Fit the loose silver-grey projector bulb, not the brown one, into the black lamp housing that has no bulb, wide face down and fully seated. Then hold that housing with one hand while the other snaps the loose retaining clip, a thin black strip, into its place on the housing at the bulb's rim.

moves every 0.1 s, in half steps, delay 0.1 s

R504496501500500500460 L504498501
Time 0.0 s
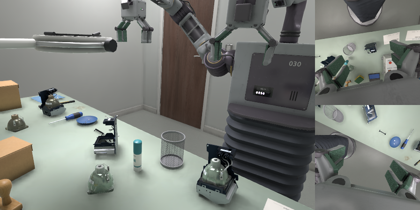C518 R477507460500600500417500555112e530470543 L554515385501600500583499445112e647476351

R498506499498496499460
R490522498496492500460
R476546495492484499464
R464566493488476498500e461544511
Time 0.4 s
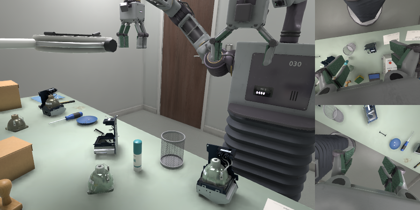C518 R475512460501600497413502550062e527473545 L554515385501600500583499445112e647476351

R454584491486470499500e455554510
R452590490484468498500e455558510
R453590488484466498500e455558506
R453592488483466500500e457556500 L504496500
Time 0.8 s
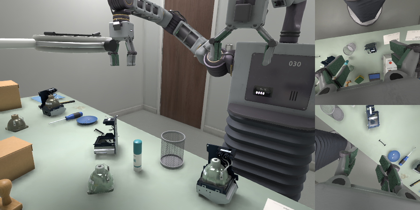C518 R464531457505599486404509528062e519485547 L554515385501600500583499445112e647476351

R451592488483466500500e458554497
R450592489483466500500
R451590488484468498500
R453588484486468499500
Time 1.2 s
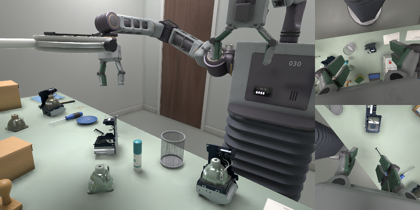C518 R453551454512596476401513503062e510496546 L554515385501600500583499445112e647476351

R452582475485466501500
R452574464483466500500
R455560457484470498500
R459544450487474499500
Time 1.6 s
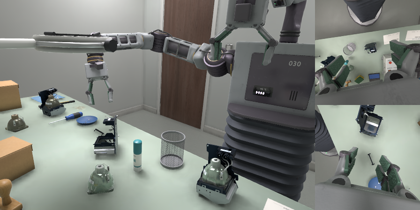C518 R443567447520593469403513477062e500511539 L554515385501600500583499445112e647476351

R465534448487476499500
R470526445489480500500
R473516442489482500500
R474510440489482500500
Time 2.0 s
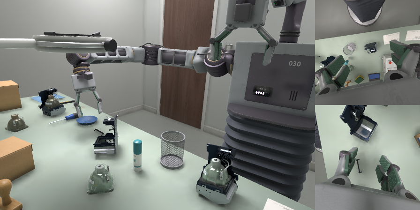C518 R435573436526590465409512461062e491528528 L554515385501600500583499445112e647475351

R471510435490480498500e468578406
R470510428490480498500
R470508422489478500500
R475508422489478500500
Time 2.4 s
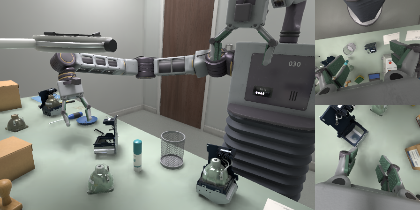C518 R428576421533587463416509447062e485542507 L554515385501600500583499445112e647476351

R476508424491480501500
R484508421489480500516
R497510413489478500500
R520512411489478500500
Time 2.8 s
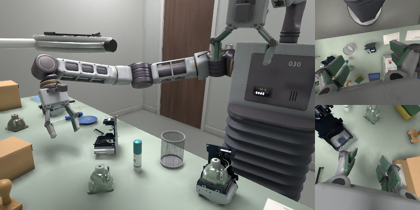C518 R424579404540583462425506434076e483544483 L554515385501600500583499445112e647476351

R542510420491482501500
R560508433491486501500
R570506446494490500500
R578506455496492500500e503524508
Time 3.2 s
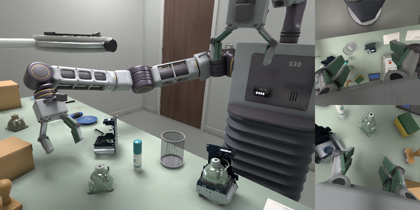C518 R434581389545581462434502425078e485548476 L554515385501600500583499445112e647476351

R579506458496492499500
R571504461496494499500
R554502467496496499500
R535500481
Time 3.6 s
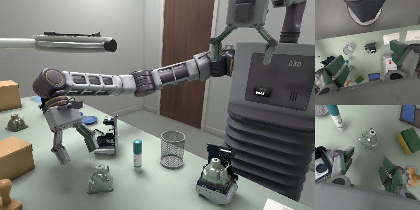C518 R448583381546580463437500422078e486552479 L554515385501600500583499445112e647475351

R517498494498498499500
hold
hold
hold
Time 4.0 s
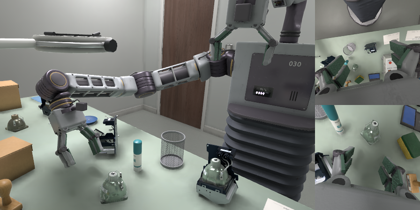C518 R450583380547580463438500422078e486553479 L554515385501600500583499445112e647475351

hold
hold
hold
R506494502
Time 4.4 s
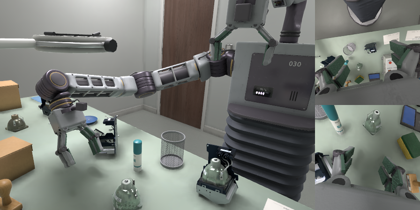C518 R450583380547580463438500422078e486553479 L554515385501600500583499445112e647475351

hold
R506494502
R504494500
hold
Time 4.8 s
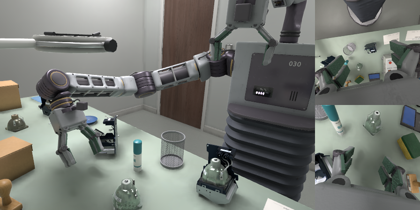C518 R450583380547580463438500422078e486553479 L554515385501600500583499445112e647475351

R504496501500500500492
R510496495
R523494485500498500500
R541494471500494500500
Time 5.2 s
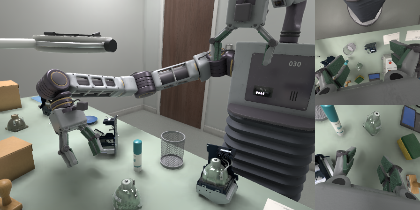C518 R452583378547580463438500421070e486553478 L554515385501600500583499445112e647475351

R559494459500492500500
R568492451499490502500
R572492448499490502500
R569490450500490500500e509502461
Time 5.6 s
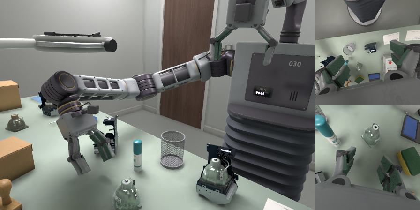C518 R464582369549580466444500417070e488555473 L554515385501600500583499445112e647475351

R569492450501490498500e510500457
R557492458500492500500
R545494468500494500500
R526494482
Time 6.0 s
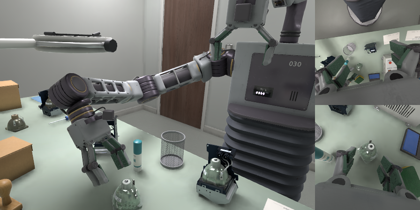C518 R476581360551580469449500414070e489556467 L554515385501600500583499445112e647475351

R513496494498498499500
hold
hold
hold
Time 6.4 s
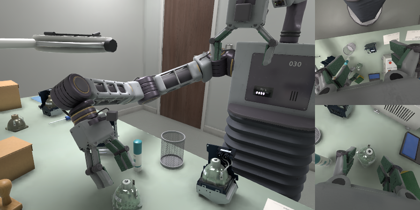C518 R477581359552580469449500414070e490556466 L554515385501600500583499445112e647475351

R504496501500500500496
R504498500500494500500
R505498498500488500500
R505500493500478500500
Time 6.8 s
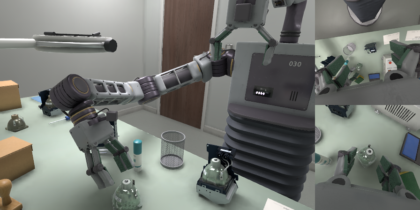C518 R477581358553580472453500412066e490556464 L554515385501600500583499445112e647475351

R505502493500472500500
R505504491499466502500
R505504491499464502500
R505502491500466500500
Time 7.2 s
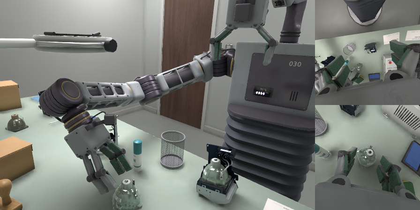C518 R477583356558580484475500403066e493552453 L554515385501600500583499445112e647475351

R507502494502474501480
R508508497501482503500
R511514500
hold
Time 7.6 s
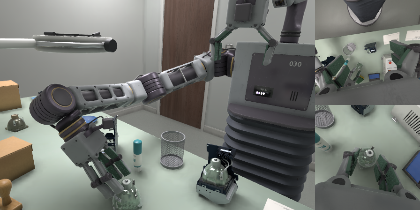C518 R478585355560580493488500401046e496549446 L554515385501600500583499445112e647475351

R506502502500500500500
hold
R504498501500500500460
R504496501500500500460
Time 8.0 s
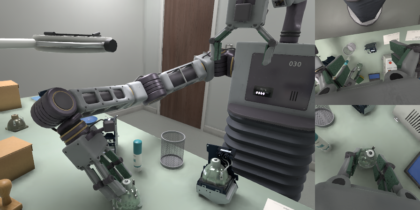C518 R479586355560580493489500401046e496550446 L554515385501600500583499445112e647475351

R504496501500500500460
R504496501500500500465
hold
hold
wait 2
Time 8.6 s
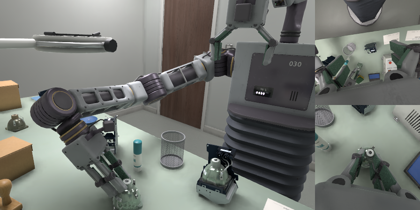C518 R479586355560580493489500401024e496549446 L554515385501600500583499445112e647475351

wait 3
R501482503
R495468509499504502500
R473466526499514502500
R450480545500522500500
R431490561499530497500
